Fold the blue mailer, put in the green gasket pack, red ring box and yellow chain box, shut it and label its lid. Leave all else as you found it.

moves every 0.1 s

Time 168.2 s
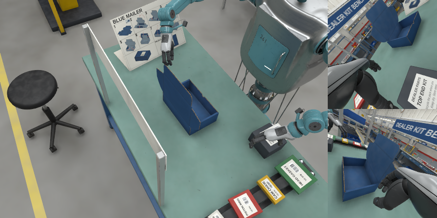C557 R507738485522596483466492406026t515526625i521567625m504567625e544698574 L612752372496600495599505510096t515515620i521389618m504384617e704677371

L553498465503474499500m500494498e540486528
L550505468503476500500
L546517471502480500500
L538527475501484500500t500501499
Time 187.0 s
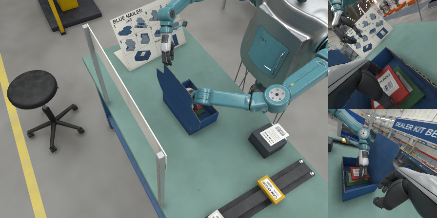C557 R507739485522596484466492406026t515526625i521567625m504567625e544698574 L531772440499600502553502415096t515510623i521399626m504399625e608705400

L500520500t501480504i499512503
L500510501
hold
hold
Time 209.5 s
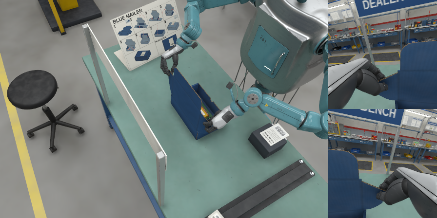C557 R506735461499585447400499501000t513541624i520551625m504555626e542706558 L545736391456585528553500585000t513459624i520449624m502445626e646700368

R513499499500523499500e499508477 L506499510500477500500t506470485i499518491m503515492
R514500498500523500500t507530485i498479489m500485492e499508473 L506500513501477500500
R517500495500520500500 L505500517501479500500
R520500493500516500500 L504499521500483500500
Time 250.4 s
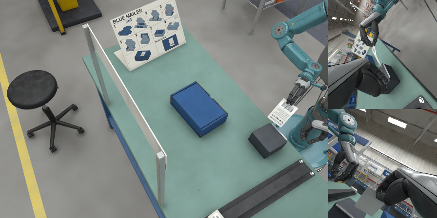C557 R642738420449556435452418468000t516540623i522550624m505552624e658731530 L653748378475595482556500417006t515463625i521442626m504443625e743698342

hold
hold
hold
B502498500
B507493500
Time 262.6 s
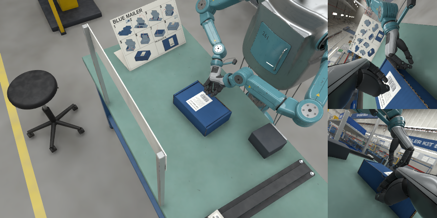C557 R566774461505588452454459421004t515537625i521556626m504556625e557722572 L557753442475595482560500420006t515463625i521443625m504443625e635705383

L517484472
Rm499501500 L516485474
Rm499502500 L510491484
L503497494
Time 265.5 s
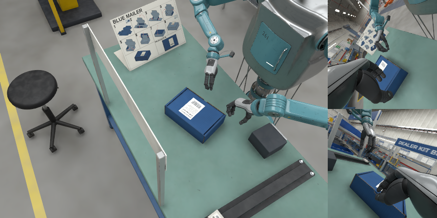C557 R558754455505588452454459421004t515537625i521556626m504556625e547708567 L577736398486599490560500420040t515481625i521426625m504426625e666690369

R501499499
hold
hold
hold
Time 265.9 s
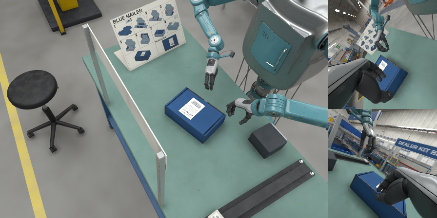C557 R558754455505588452454459421004t515537625i521556626m504556625e547708566 L577736398486599490560500420040t515481625i521426625m504426625e666690369

B495500500
B484500500
B473500499
B469500499
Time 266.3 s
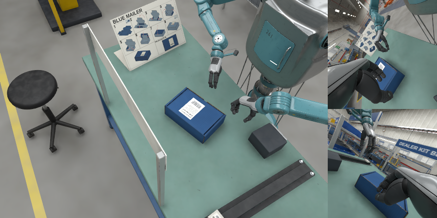C557 R565754459505588452454459421004t515537625i521556626m504556625e552708569 L584736402486599490559500420040t515481625i521426625m504426625e671690372

B477500500
hold
hold
hold
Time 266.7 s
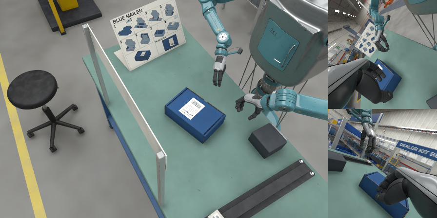C557 R568754460505588452454459421004t515537625i521556626m504556625e558708572 L587736404486599490560500420040t515481625i521426625m504426625e676690375

hold
hold
hold
hold
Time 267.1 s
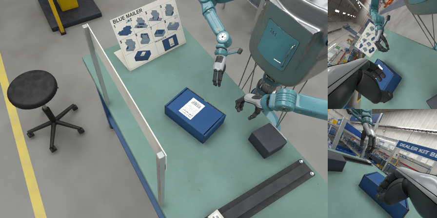C557 R568754461505588452454459421004t515537625i521556626m504556625e557708572 L587736404486599490560500420040t515481625i521426625m504426625e676690374

R484488516504508501500t500496500i500504500m500504500
R468475532508516502500t500491500i500510500m500510500
R461469539509519502500t500488500i500513500m500513500
R460470539509519502500e498468522
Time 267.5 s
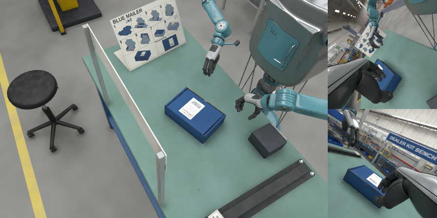C557 R557746472495591460441465428020t515530625i521564626m504565625e557700579 L588736404486599490560500420040t515481625i521426625m504426625e676690374

R460470538510519503500e498468519
R460470538510520503500e500472516
R460470539510520502500
R460470539509520502500
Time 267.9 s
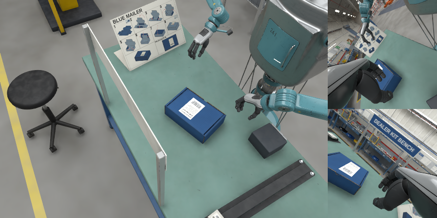C557 R540733489482595476423471443030t515525625i521569626m504570625e557688587 L588736404486599490560500420040t515481625i521426625m504426625e676690374

R460470540508520501500
R460470540506520500500
R461470541503520498500e508482516
R461471542502520498500e508483515
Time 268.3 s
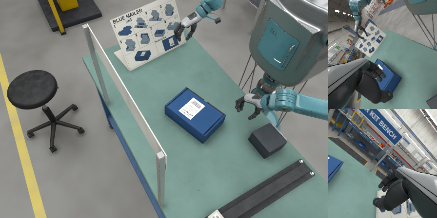C557 R521719509478597490408476469030t515524625i521569626m504570625e560680594 L588736404486599490560500420040t515481625i521426625m504426625e676690374

R461471542501520498500
R462472542500521497500
R462471542500521497500
R462471542500520498500
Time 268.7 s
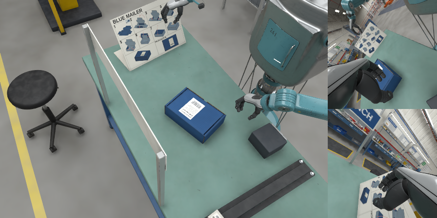C557 R505707527481598497402481498030t515524625i521569626m504570625e562676598 L588736404486599490560500420040t515481625i521426625m504426625e676690374

R462474542501520498500
R462478542501520498500e498492497
R462485541500519498500e497492495
R463494541500518498500
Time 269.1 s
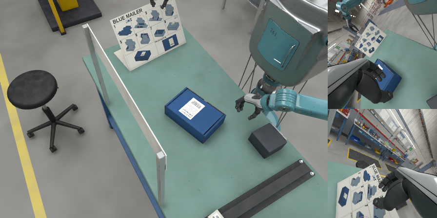C557 R489699546485599501405485526030t515524625i521569626m504570625e562673597 L588736404486598490560500420040t515481625i521426625m504426625e676690374

R465503539500517498500
R466509537501517498500
R466512536501516499500
R467513536501515499500
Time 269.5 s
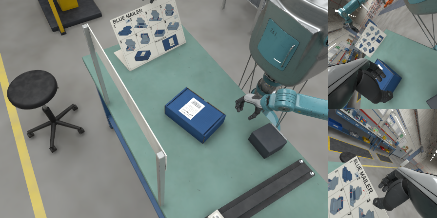C557 R475702562489599505413488548030t515524625i521569626m504570625e559673593 L588736404486599490560500420040t515481625i521426625m504426625e676690375

R468514535500515499500
R471517532500515499500
R483523517501510500500e493503486
R496525501501505500500
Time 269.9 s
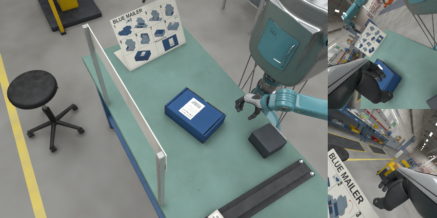C557 R466710572493600506423490563030t515524625i521569626m504570625e555674586 L587736404486599490560500420040t515481625i521426625m504426625e676690375

R501517496
hold
hold
hold
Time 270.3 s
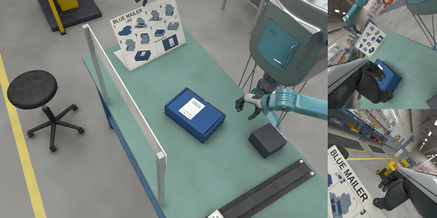C557 R466713571492600506423490563030t515524625i521569626m504570625e555675585 L588736404486599490560500420040t515481625i521426625m504426625e676690374

R503507497
R505514494
R505517492
R505517492
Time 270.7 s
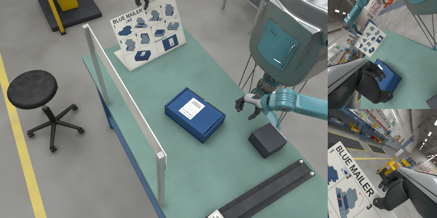C557 R468719569492599506423490563030t515524625i521569626m504570625e555677586 L588736404486599490560500420040t515481625i521426625m504426625e676690374

R505517492
R505516493
R503510495
R501504499
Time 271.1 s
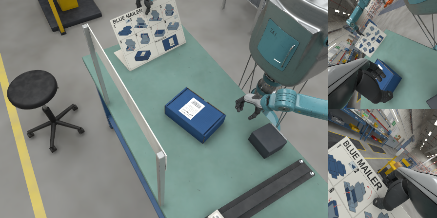C557 R470724566492599506423490563030t515524625i521569626m504570625e556680586 L588736404486599490560500420040t515481625i521426625m504426625e676690374

hold
Rt501500499
R500500500
hold
Rt500499500i500494500m500495500
hold
Ri500494500m500495500
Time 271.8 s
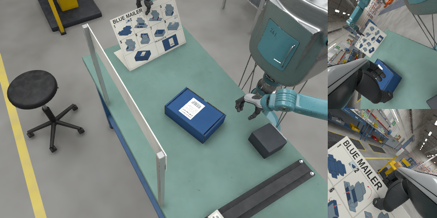C557 R470724566492600506423490563027t516524624i521565626m504566625e556680586 L588736404486599490560500420040t515481625i521426625m504426625e676690374

Ri500494500m500495500
Ri500494500m500495500
Rt500499500i500494499m500495500
Ri500493499m500495500
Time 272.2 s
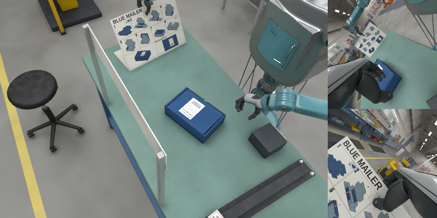C557 R470724566492600506423490563022t515523624i521559626m504561625e556680586 L588736404486599490560500420040t515481625i521426625m504426625e676690374

Ri500494500m500495500
Rm500495500
Ri500496500m500495500
Ri500500499m500495500
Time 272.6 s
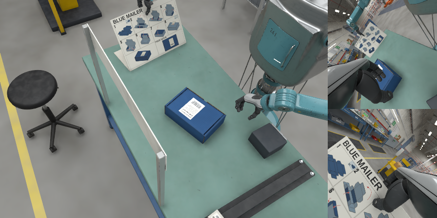C557 R470724566492600506423490563017t515522624i521553626m504554625e556680586 L588736404486599490560500420040t515481625i521426625m504426625e676690374

Rt500508499i499495498m500499499
Rt501521495i499488495m500496497
Rt503531490i498481491m501493495
Rt503531489i498481490
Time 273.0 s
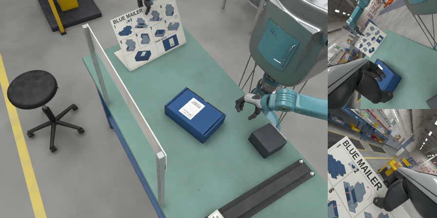C557 R470724566493600506423491563008t516527624i521549624m504549623e555680586 L588736404486599490560500420040t515481625i521426625m504426625e676690374

Rt503531489i498480491m501494497
hold
Ri498482492m500498500
R500502501502499502500t503531488i498481490
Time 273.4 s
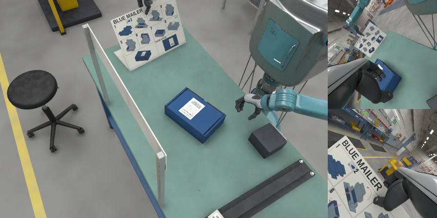C557 R470724566494600505423492564005t516527624i520549625m505544620e555679586 L588736404486599490560500420040t515481625i521426625m504426625e676690374

hold
hold
R504496495
R508490489t502531488i497483492
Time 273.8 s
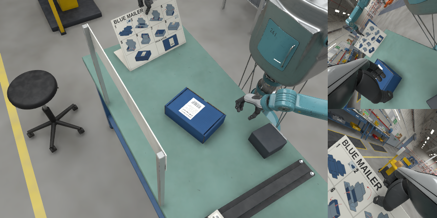C557 R471722564494600505423493563002t516528624i521546623m505544621e555679586 L588736404486599490560500420040t515481625i521426625m504426625e676690374

R510484487
R510481487501499501500
R509477487499500499500i498486493m500498499
R509473486498500498500t503528489i497482490m500491496
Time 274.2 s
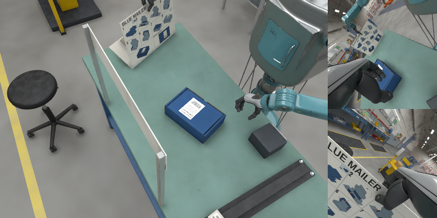C557 R475714559495600504423494564000t514533622i521545624m505547623e555677586 L587736404486599490560500420040t515481625i521426625m504426625e676690374

R508464488t504527490m500488494e499483496
R507459491500499500500
R506456494501498501500
R508457494502495502500
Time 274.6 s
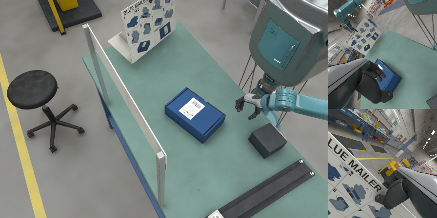C557 R478697555495600504422493562000t514533623i521544623m505546623e555670584 L588736404486599490560500420040t515481625i521426625m504426625e676690374

R518465489502488502500
R529476484502482500500
R535487481501478498500t505528488i498484491m500489492
R536494479500476497500
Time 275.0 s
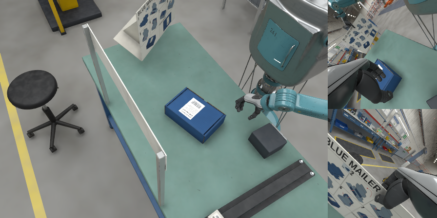C557 R490688548493600505408492538000t515532624i521544623m505545623e558668590 L588736404486599490560500420040t515481625i521426625m504426625e676690374

R536498479500476497500
R536498479500476497500
R536498480500476496500e509499514
R536498480500477496500e508499513
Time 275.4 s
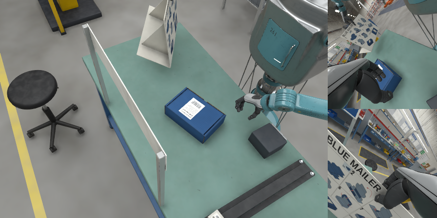C557 R506687540496600504400496504000t515533623i521545624m505545623e562669597 L587736404486599490560500420040t515481625i521426625m504426625e676690375

R536499481500477497500m501488492e508500511
R536500481500476497500e509500510
R537499482499476496500
R537499483500476496500
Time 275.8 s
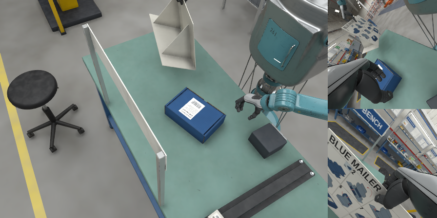C557 R521687532498600503405499470000t515533623i520545624m504544622e565668602 L588736404486599490560500420040t515481625i521426625m504426625e676690375

R537500483500476496500
R537501483500476496500
R537504484500477496500
R537507485500477496500
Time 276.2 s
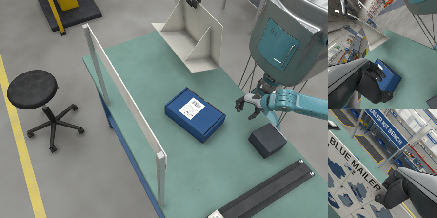C557 R537689525502600504421504439000t515533623i520545624m504544622e567669604 L588736404486599490560500420040t515481625i521426625m504426625e676690375

R532515488500481496500
R524523491502486495500
R515529496503492495500i498484492m502488491
R507531499504496495500
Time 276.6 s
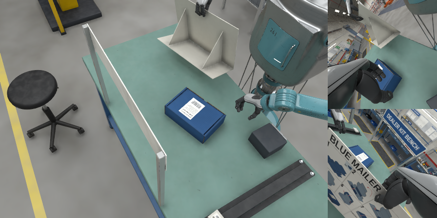C557 R546697522506600507433509427000t515533623i521545624m504544622e568671605 L588736404486599490560500420040t515481625i521426625m504426625e676690375

R504531501504499495500
R503528501504500496500
R502518501
R501506500501500499500
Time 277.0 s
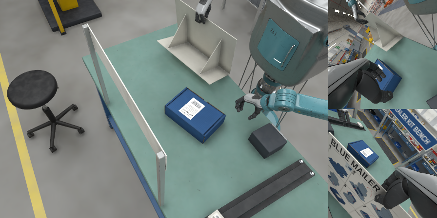C557 R547709523511599513434517427000t515532624i521545624m504544622e568674605 L587736404486599490560500420040t515481625i521426625m504426625e676690375

hold
hold
R502506496500508500500t503528488i498485492m502487491
R504514492500515500500
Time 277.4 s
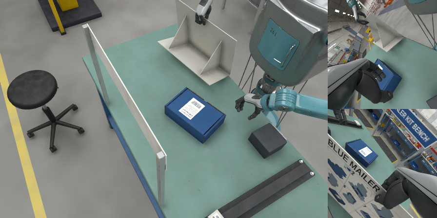C557 R548711522513598512429517432000t515532624i521545624m504544622e567674604 L588736404486599490560500420040t515481625i521426625m504426625e676690375

R504516493500513500500
R501514496500506500500
R496512496e497500495
R491511493501500499500
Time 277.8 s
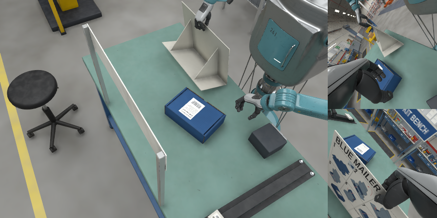C557 R548717519514598511423518438000t516532624i521545624m504543622e565675602 L588736404486599490560500420040t515481625i521426625m504426625e676690375

R486508491
R484507489501500499500
R485509489501500498500
R485510489501500498500
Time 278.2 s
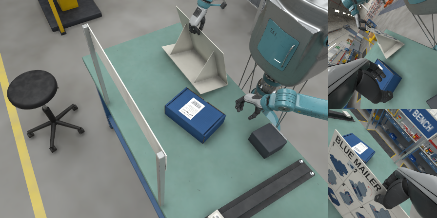C557 R541720515517598512424521439000t516532624i521545624m504543622e561676597 L588736404486599490560500420040t515481625i521426625m504426625e676690374

R485510490502500499500m501487490
R485510490502500499500
R485510490501500499500
R486510490501500499500
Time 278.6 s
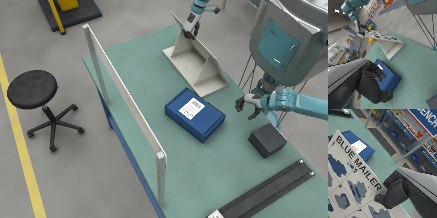C557 R534724510519597515424524439000t516532624i521545624m505544622e558678591 L588736404486599490560500420040t515481625i521426625m504426625e676690374

R491506494t502528489m501486489
hold
R500501500i498486493
hold
R500502500t501521493i498489495m501489492
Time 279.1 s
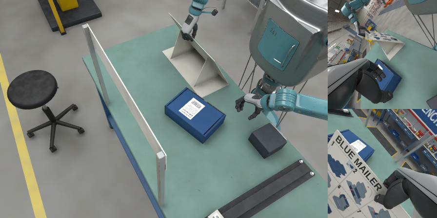C557 R533725509520597515424525440000t516532624i521545624m505544622e556679589 L588736404486599490560500420040t515481625i521426625m504426625e676690374

Rt500508498i499496498m500496497
Rt500499500i499500500m500501500
Ri498501500m500502500
Rt500499499i500502500m501502500
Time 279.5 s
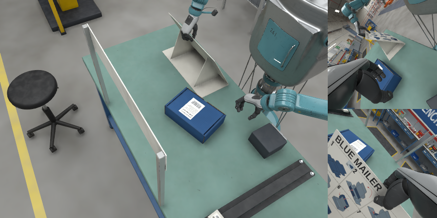C557 R533725509519597515424525440001t515529624i521546624m504545622e556679588 L588736404486599490560500420040t515481625i521426625m504426625e676690374

Rt500499499i500504501m500503500
Rt500497500i500507500m500508501
Rt500492501i501522501m500515502
Rt500490501i500522501m500516503
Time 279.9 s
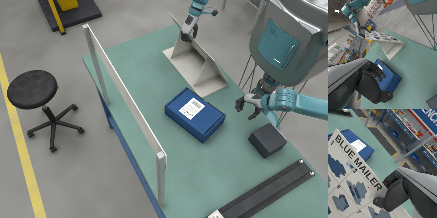C557 R533725509519597515424524440012t515525624i521552625m504553623e557679589 L588736404486599490560500420040t515481625i521426625m504426625e676690374

Rt500495500i500516500m500514502
Rt500501500i500505500
Rt500505500
Rt500506500
